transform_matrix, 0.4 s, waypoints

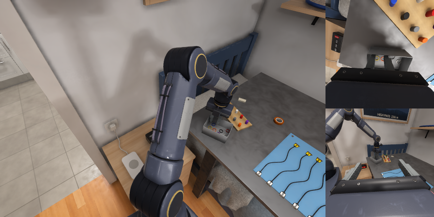R 418 -92 260, 24 97 -7, 96 -23 14, 110. L 509 420 43, 0 0 -100, 50 -87 0, 24. Camera 41 71 698, 31 61 -73, 88 -47 -2
right matrix: -0.115 0.964 0.239 0.418 0.099 -0.229 0.968 -0.092 0.988 0.135 -0.069 0.260; gripper: 0.110
left matrix: 0.869 0.495 0.000 0.509 0.495 -0.869 0.003 0.420 0.001 -0.003 -1.000 0.043; gripper: 0.024

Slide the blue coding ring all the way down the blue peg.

right matrix: -0.116 0.964 0.240 0.418 0.099 -0.229 0.968 -0.092 0.988 0.136 -0.069 0.260
left matrix: 0.873 0.488 -0.002 0.509 0.488 -0.873 0.003 0.421 -0.001 -0.004 -1.000 0.014; gripper: 0.025
